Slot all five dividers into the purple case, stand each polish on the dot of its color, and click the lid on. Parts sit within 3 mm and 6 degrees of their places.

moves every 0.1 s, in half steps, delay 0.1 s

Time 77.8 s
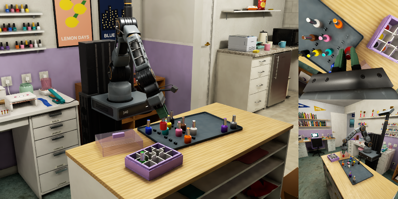C517 R516618564542591493480501402015e471524632

R519502371499524498500
R521502373500524500500
R520502386498522501500
R516500404497518500500
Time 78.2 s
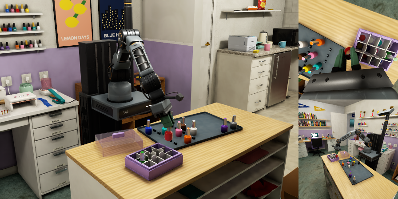C517 R520618536539591486463501407015e475539616

R511500437499512498500
R505502466499506498500
hold
hold
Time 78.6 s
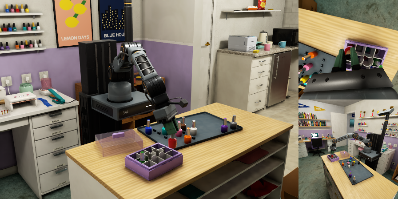C517 R523619522538591482455501411015e477552608

R500500500
hold
hold
R500506500
R500514500503500500500
